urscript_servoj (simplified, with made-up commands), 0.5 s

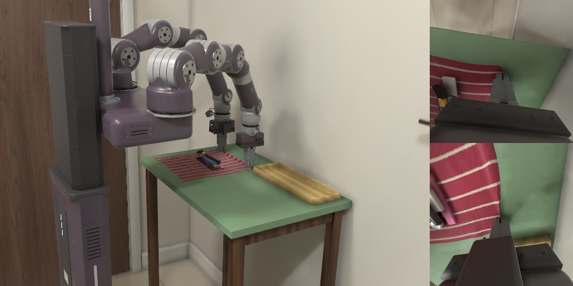R joints -30 83 1 58 0 38 -56, 509 71 13, 1 1 -100, 100 -7 1, 2. L joints 11 66 22 63 0 28 -105, 519 281 13, 1 0 -100, 100 -8 1, 2. Torso joints 801. Base. Camera -473 -1275 597, 50 81 -29, 85 -52 2
right: servoj([-0.5225, 1.4420, 0.0208, 1.0067, 0.0050, 0.6594, -0.9808])
right: rq_move(250)
left: servoj([0.1952, 1.1539, 0.3887, 1.1004, -0.0042, 0.4868, -1.8378])
left: rq_move(250)
set_torso([0.801])
set_base([0.000, 0.000, 0.0000])

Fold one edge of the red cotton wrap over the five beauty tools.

right: servoj([-0.5397, 1.2712, 0.0691, 1.1791, 0.0044, 0.6090, -0.9631])
right: rq_move(255)
left: servoj([0.2028, 0.9957, 0.4359, 1.2380, -0.0043, 0.4608, -1.8457])
left: rq_move(255)
